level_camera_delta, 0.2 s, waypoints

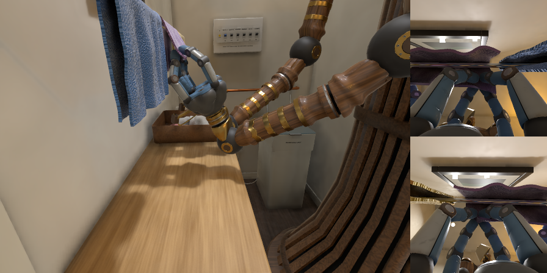R -61 -9 734, -47 -88 7, 60 -37 -71, 13, tips 0 -17 175, 14 -1 174, -1 15 174, -16 1 174. L -64 -11 571, -47 -88 0, -63 33 -70, 10, tips 0 17 174, 14 1 173, -2 -13 173, -13 -1 173. Base. Camera 1202, -1 36 93, 100 3 0

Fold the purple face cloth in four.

R499500500500500500487t500505498i491500496m500493496r509500496 L500500500500500500490t500496499i493499498m502506498r504500498 B500500500
